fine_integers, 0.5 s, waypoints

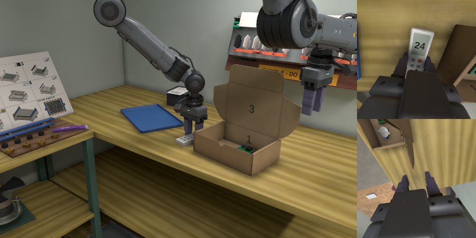R 382 -142 197, -4 2 -100, 97 24 -3, 45. L 202 210 16, 0 0 -100, 17 -99 0, 44. Base. Camera -419 -751 512, 47 81 -35, 87 -50 0
38209,-14216,19669,-19126,-24338,78,4531,20205,21031,1611,31251,2699,-15,4405,0,0,0

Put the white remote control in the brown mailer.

38183,-14226,19662,-19126,-24338,79,4531,20488,19856,9394,31212,3078,6,3197,2,3,0
